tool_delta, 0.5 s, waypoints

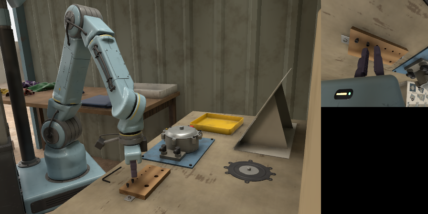R -95 358 687, 0 100 0, -16 0 99, 14. Base. Camera 405, -1 24 97, 100 4 0

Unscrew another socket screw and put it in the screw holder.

R440596468500500568500 B500500500
